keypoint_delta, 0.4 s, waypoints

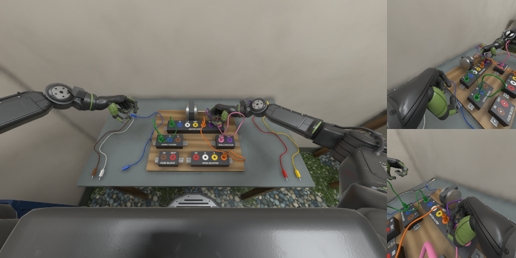R 81 514 387, -66 66 -36, -49 -1 87, 0, tips 19 38 106, 20 50 107, 7 44 68, -10 41 60, -21 40 55. L -250 429 349, 53 81 -25, -42 0 -91, 12, tips 17 -28 107, 17 -66 108, 6 -44 74, -10 -40 66, -22 -39 60. Base. Head 0 56. Camera 584, 0 83 56, 100 0 0

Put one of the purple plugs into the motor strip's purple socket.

R500499501503501495499501503t500511495i501491495m500500500r500500500l500501499 L500500501498501495502501503t500500500i500500500m500500500r500500499l501500499 B500500500 E500499
